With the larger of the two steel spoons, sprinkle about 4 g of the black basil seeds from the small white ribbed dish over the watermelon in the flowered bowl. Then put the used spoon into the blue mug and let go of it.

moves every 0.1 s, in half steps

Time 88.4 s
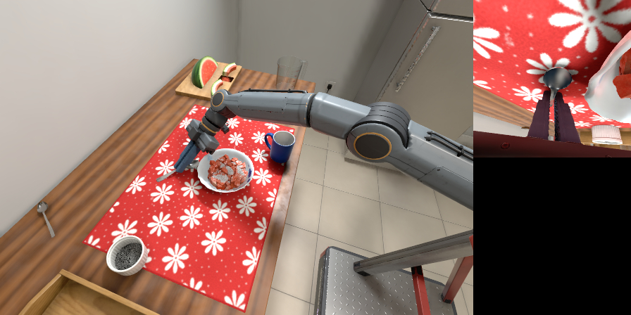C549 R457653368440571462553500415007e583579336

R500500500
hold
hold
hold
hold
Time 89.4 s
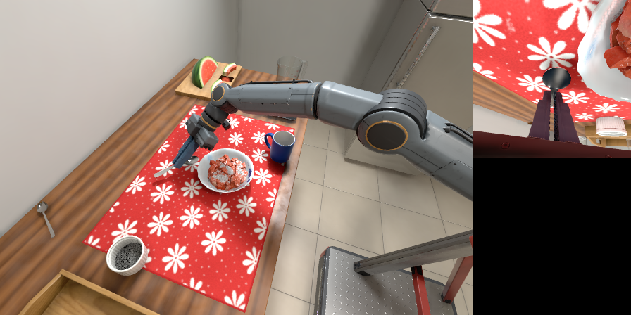C549 R457645368438572468546500411007e584569334

R502446487506550489500
R502446481505560486500
R503450482504564485500
R504454481502560487500
R506462485500554487500
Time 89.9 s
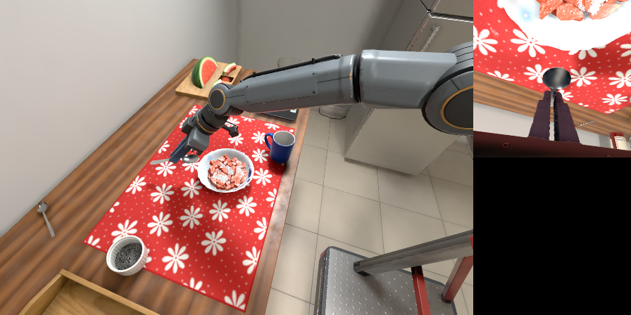C549 R458633363439579503495499400007e589541317

R509470484500550490500
R513476482500550493500
R517484480499550494500
R523490479501550496500
R527494477500550497500
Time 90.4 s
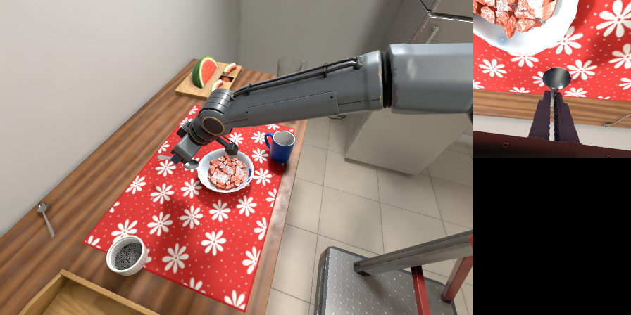C549 R462628358449582527452500412007e590532305

R529496474501552498500
R535500473501558498500
R539500471501564498500
R543496469500568500500
R544498468501568498500
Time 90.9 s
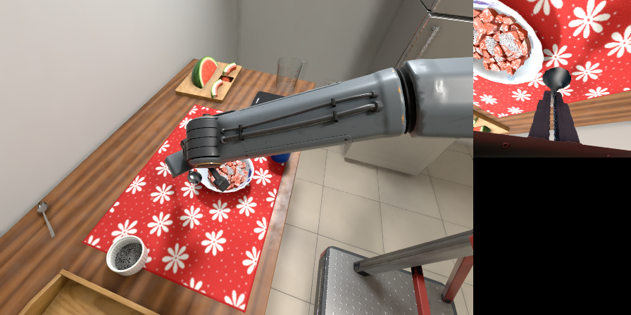C549 R472627351470582549414499449007e588530295

R543498465501568498500
R543502465501568498500
R543502465501570498500
R545502463501570498500
R547504460501568498500
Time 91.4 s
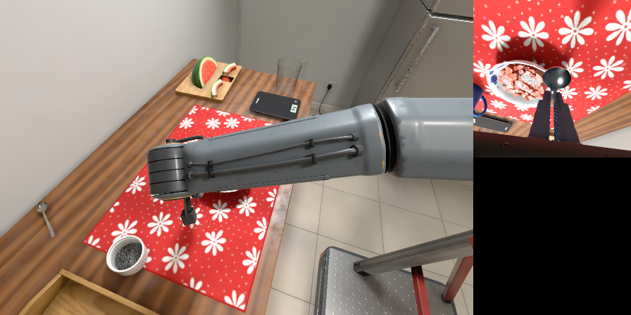C549 R483627342504582558400499507007e581538287

R551510458501568498500
R559524454505568496500
R566536452508568493500
R571544448509566492500
R574550448510566490500
